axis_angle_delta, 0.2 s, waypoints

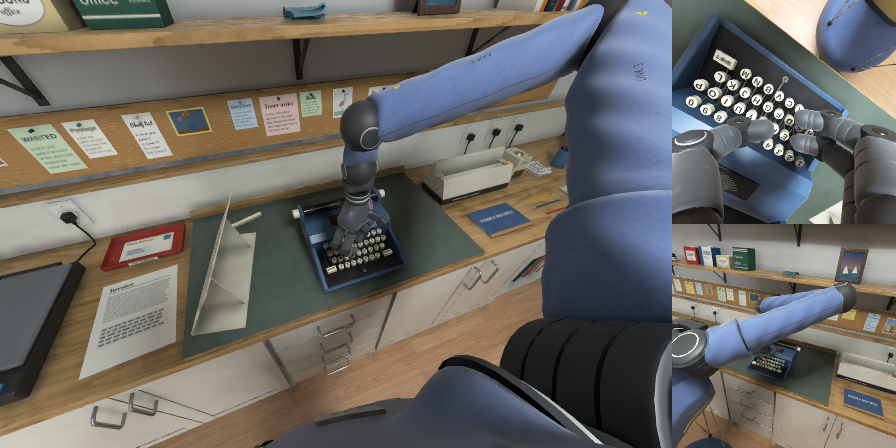R 538 -237 139, 0 -1 -100, -51 86 -1, 20, tips 0 -22 159, 15 20 160, -15 20 161. Base. Head -20 45. Camera 132 -34 683, 66 -24 -71, -34 -94 0

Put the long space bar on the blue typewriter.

position: 2.3 6.1 1.3; rotation: 0.05 0.03 1.00 15.3; gripper: 1.9; thumb: 0.0 0.0 0.0; index: 0.0 0.0 0.0; middle: 0.0 0.0 0.0
base: 0.0 0.0 0.0
head: 0.1 0.0
